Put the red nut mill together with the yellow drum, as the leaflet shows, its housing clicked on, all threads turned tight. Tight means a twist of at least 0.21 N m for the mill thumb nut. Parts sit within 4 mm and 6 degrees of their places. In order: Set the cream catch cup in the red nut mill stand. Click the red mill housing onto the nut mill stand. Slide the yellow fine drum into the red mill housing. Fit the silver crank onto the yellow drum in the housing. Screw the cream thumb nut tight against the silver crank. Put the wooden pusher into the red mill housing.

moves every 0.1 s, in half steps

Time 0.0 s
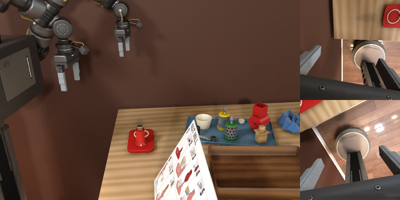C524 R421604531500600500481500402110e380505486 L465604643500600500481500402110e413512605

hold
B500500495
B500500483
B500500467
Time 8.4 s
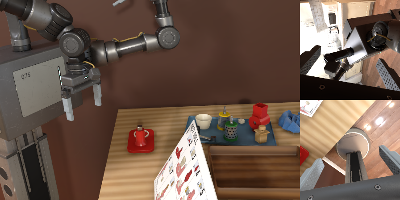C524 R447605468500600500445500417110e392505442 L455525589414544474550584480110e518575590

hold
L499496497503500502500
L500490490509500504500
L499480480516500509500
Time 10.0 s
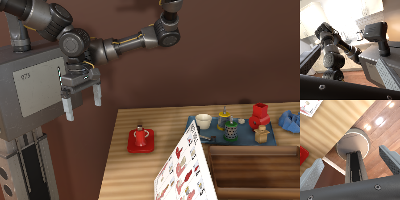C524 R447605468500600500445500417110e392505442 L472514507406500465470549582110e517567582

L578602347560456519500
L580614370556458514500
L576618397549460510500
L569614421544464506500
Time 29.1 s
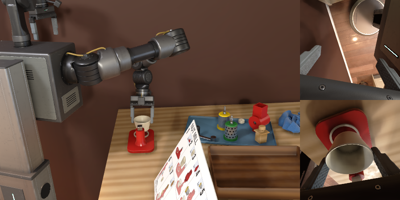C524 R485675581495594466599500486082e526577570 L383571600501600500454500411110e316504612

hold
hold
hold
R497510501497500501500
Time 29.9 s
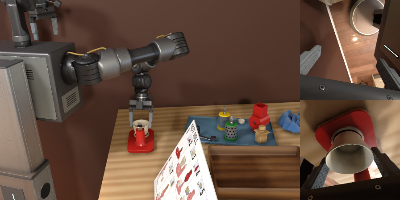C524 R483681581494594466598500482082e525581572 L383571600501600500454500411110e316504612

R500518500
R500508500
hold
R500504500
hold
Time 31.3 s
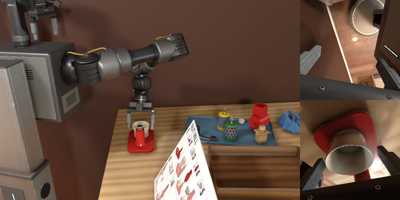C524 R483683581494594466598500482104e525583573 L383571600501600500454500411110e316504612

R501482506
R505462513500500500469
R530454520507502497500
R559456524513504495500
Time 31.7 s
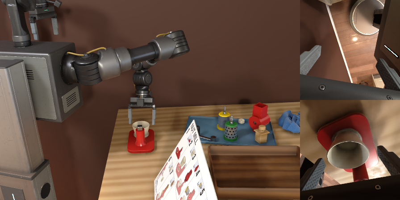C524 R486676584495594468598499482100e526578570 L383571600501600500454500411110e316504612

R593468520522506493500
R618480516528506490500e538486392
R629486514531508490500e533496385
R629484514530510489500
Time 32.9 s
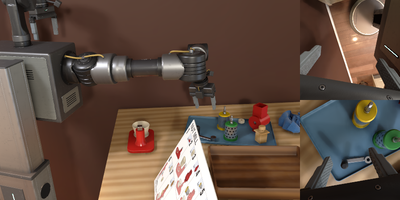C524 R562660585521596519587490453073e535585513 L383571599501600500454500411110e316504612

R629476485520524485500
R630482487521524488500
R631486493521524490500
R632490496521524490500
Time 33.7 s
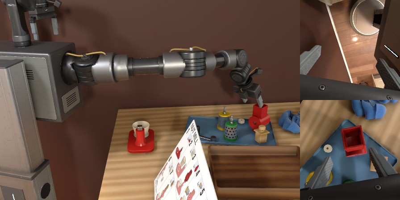C524 R618654580543584534564499423073e536585523 L383571600501600500454500411110e316504612

R525498503505506496500
hold
hold
hold
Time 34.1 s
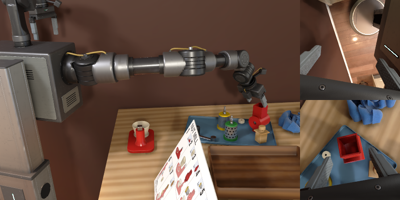C524 R621654580545582535562500421073e536586525 L383571600501600500454500411110e316504612

R509512508
R519526515500498500500
R524538521
R527544524
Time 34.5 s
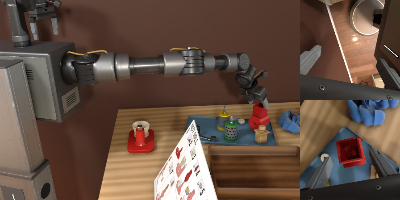C524 R624659583544582535562500422073e536588534 L383571600501600500454500411110e316504612

R524542521503500499500
R517530514e491542552
R508516506e492526529
Re499508509
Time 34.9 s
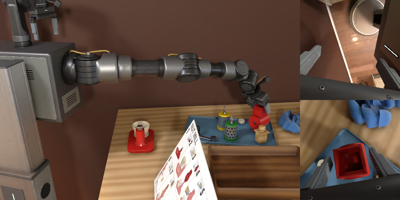C524 R628666586544582536563501422073e534597546 L383571600501600500454500411110e316504612

hold
R499498502500500500460
R499500502498500499460
R499500502498500499460
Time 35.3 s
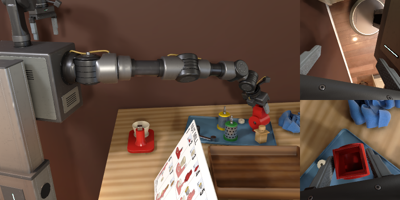C524 R628666586545582536563500422054e534597546 L383571600501600500454500411110e316504612

R500498500500500500460
R500498500500500500490
R500498500500500500490
R500498500500500500490
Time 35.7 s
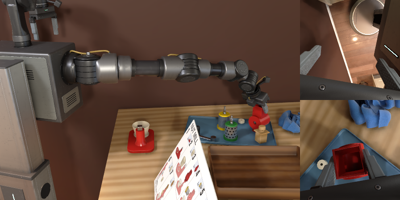C524 R628666586545582536563500422048e534597547 L383571600501600500454500411110e316504612

hold
hold
hold
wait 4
R498496499
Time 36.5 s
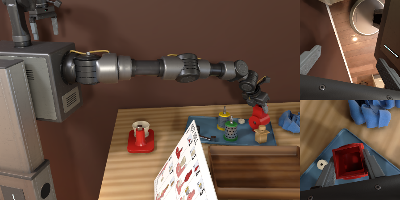C524 R628666586544582536563500422048e534597547 L383571600501600500454500411110e316504612

hold
hold
hold
R500480500
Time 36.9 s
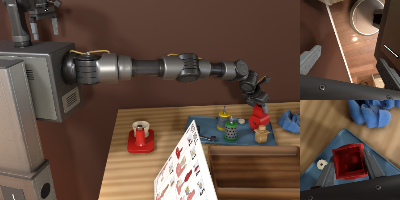C524 R628666586544582536563500422048e534597546 L383571600501600500454500411110e316504612

R499456502
R494428505
R487404513
R478390521
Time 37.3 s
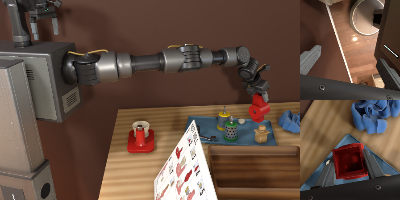C524 R627653587545582535562500422048e535587544 L383571600500600500454500411110e316504612

R470386533
R459398545502494501500
R451418556502490501500
R441440571502486501500
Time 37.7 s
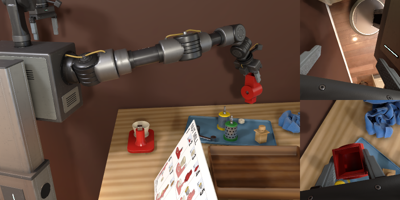C524 R618630599542582538566501425048e535574542 L383571600501600500454500411110e316504612

R429460585503480502500
R420472591502478504500
R416478598502476504500
R416482598504474505500e491486523
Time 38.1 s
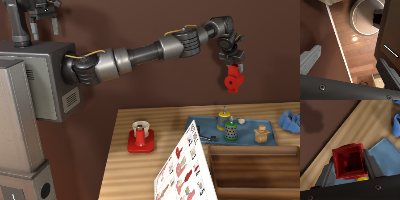C524 R601625619533583546578504437048e534571544 L383571600501600500454500411110e316504612

R415482595505476503500e492484529
R413480598503476502500e487482540
R417484593502476504500
R418482591502476504500
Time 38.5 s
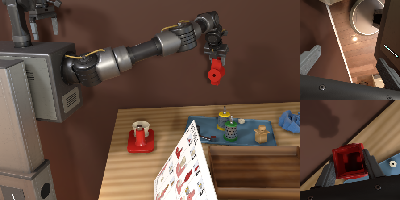C524 R583621640522582553588507452048e531567552 L383571600501600500454500411110e316505612

R426484583502478504500
R446488560503484502500
R466492535502490501500
R485492514
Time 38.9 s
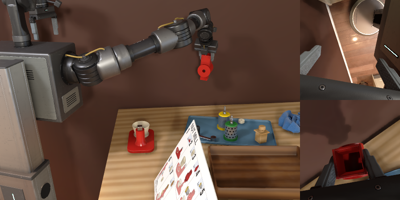C524 R573619652515582555592509462048e528566561 L383571600501600500454500411110e316505612

hold
hold
hold
hold
R498498499 B500500494
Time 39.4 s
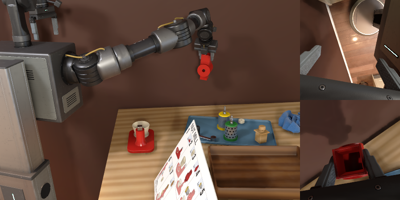C524 R573619652515582555592509462048e527566562 L383571600501600500454500411110e316505612

B500500484
B500500472
R502498494 B500500462
R503498492 B500500451
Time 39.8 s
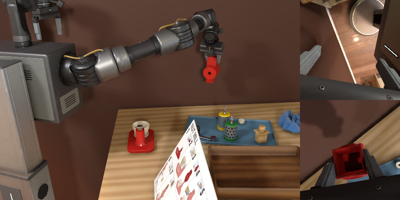C524 R579619640518582554590509457048e529566550 L387571599501600499449500414110e323505616

L502500497 B500500443
B500500436
R499496497 B500500431
B500500426
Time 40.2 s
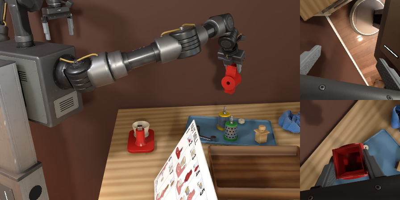C524 R596619601528582550580509441048e530566520 L399571596500600499434500424110e340505624

B500500422
B500500422
B500500422
B500500426
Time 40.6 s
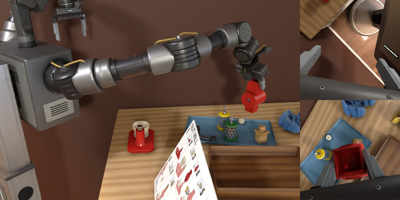C524 R607619540540582541562509422048e523566483 L415571587500600499417500444110e363505630

B500500429
B500500436
B500500443
B500500452
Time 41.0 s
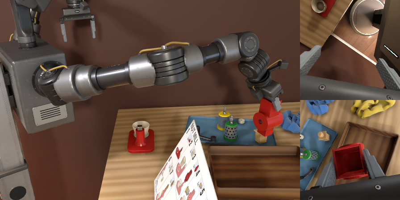C524 R604619493547582533546509411048e511566455 L426571577500600499408500462110e383505630

R499496504 B500500461
R499496504 B500500472
R498496506 B500500483
R497496508 L497500505
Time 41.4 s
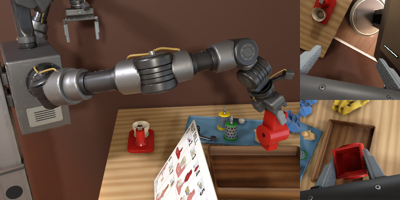C524 R599619472550582528537509408048e503566443 L430571572500600499404500471110e392505629

hold
hold
hold
hold
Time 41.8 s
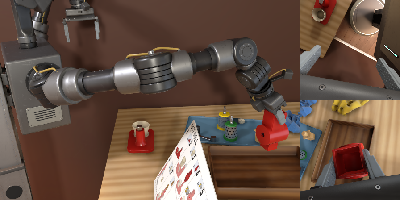C524 R599619473550582528537509408048e503566443 L429571573500600499404500471110e392505629

R497496501
R485492511498496499500
R467486526494492498500
R441478547491486496500
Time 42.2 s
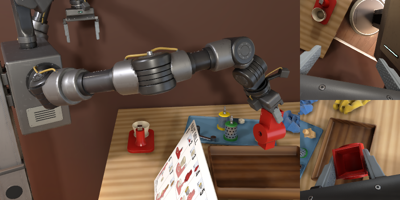C524 R596618476550582528540507408048e502565440 L430571573500600499404500471110e392505629

R419470565486482495500
R407466575485478494500
R404466580485476494500e485470490
R401472580486472495500
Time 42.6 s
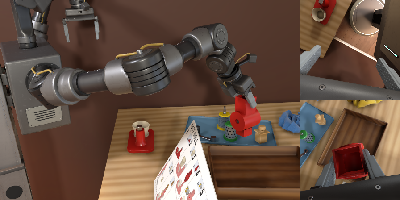C524 R577612491550583526553494416048e497561434 L429571573500600499404500471110e392505629

R400480579488466496500
R398500578493452495500
R395520576501442496500
R392536572505438496500e489524470
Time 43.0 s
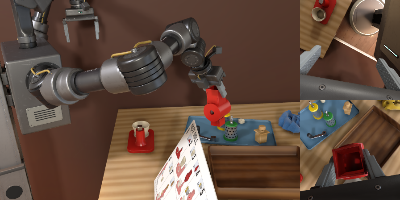C524 R555612509543582537578487438048e495562431 L429571573500600499404500471110e392505629

R393542574507440497500
R397542579507452497500
R399540583507464497500
R398540588507472500500e520508528
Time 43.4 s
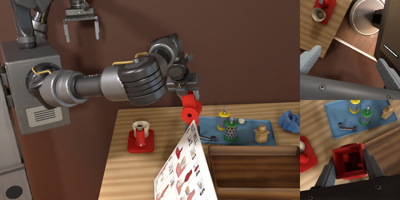C524 R536620523530580553593487466048e496566429 L429571572500600499404500471110e392505629

R399538586506476502500
R399536583503478502500
R397534582502478504500
R397532579499480509500e536490585
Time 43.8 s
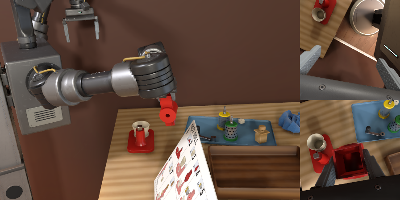C524 R511629544518578560598489485048e503567442 L429571573500600499404500471110e392505629

R393530577496482512500e532482602
R394526573494484513500
R403522564494486513500
R427516549494490508500
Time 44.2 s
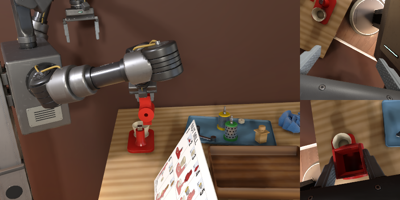C524 R489635560504581558600498497048e509564464 L429571573500600499404500471110e392505629

R455510530497494505500
R479504512
R494498501
hold
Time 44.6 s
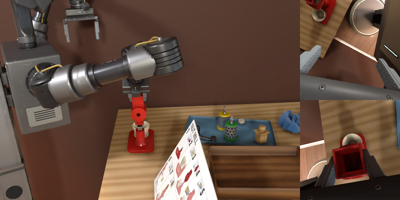C524 R483637564500582557600500500048e510563472 L429571573500600499404500471110e392505629

hold
R500512500499498502500
R502526501
R502530501
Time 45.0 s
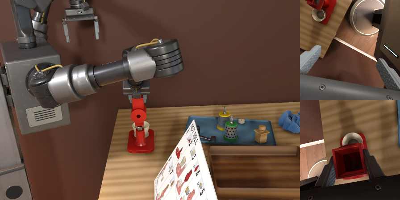C524 R483640565499582557600501501048e511566472 L429571573500600499404500471110e392505629

R500524500
R498514499
hold
hold
